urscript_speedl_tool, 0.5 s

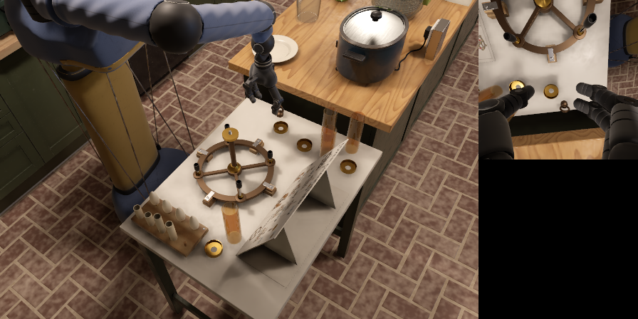R 20 1080 1175, -1 100 0, -69 -1 72, 73, tips 0 -56 177, 15 40 170, -15 39 169. Base. Camera 1255, -5 77 64, 100 7 0

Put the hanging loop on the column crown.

speedl(in_tool([-0.201, 0.051, 0.126, 0.01, 0.00, -0.06]), a=5)
rq_move(176)
set_thumb([0.000, 0.034, -0.027])
set_index([0.000, -0.004, -0.005])
set_middle([0.000, -0.005, -0.004])
set_base([0.000, 0.000, 0.000])
